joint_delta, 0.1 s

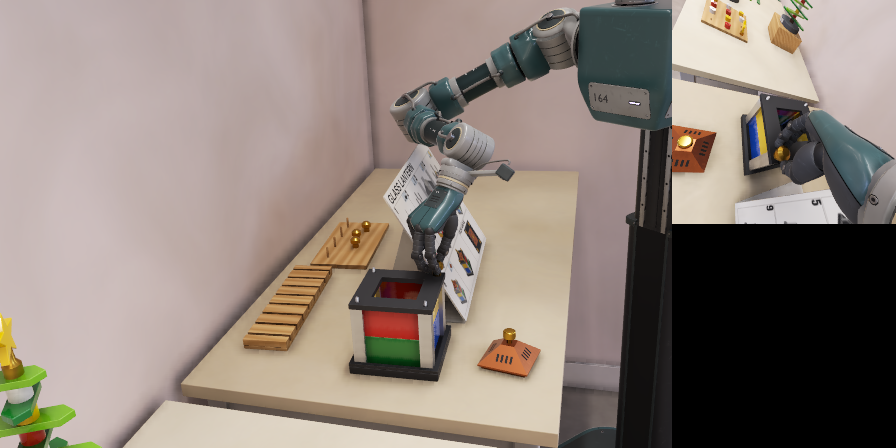R joints 55 42 -77 119 28 -78 70, 495 -48 160, 0 1 -100, 99 12 0, 15, tips 2 34 122, 24 60 125, 7 66 126, -10 43 56, -22 42 51. Torso joints 818. Base. Camera 1222 891 714, -45 -81 -36, -85 51 -9

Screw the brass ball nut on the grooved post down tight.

R503504500499506505488502t499499499i499501499m500501499r500500501l500500500 B500500500
